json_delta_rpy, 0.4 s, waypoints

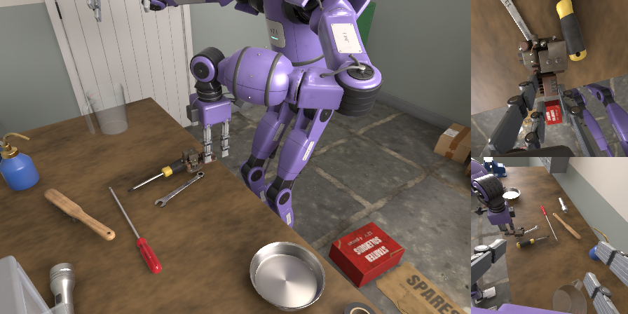R 563 -83 401, 35 69 -64, 88 -48 -4, 128. L 472 222 81, 0 0 -100, -7 -100 0, 29. Camera 844 865 612, -46 -65 -60, -82 57 0

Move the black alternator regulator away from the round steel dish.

{"right": {"position": {"x": -0.3, "y": -0.2, "z": -0.1}, "rotation": {"roll": 0.1, "pitch": 0.0, "yaw": 0.1}}, "left": {"position": {"x": 4.0, "y": -152.2, "z": -5.7}, "rotation": {"roll": 0.0, "pitch": -0.5, "yaw": -10.1}, "grip": 0.16}}
